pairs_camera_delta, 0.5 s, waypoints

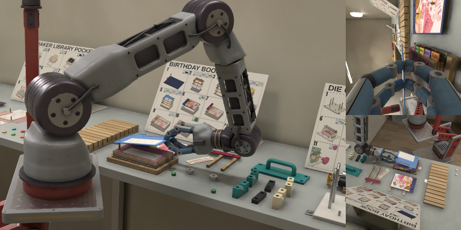R -6 74 1484, -88 1 48, 10 98 17, 0, tips 19 -5 146, 18 7 146, -18 7 146, -18 -5 145. Base. Camera 557, 6 -96 -27

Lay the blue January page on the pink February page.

position x=-1 y=+5 z=+0 thumb thumb_x=+0 thumb_y=+28 thumb_z=-20 index index_x=+0 index_y=-43 index_z=-35 middle middle_x=+0 middle_y=-41 middle_z=-32 ring ring_x=+0 ring_y=+39 ring_z=-31 | base forward=+0 left=+0 turn_left=+0.0
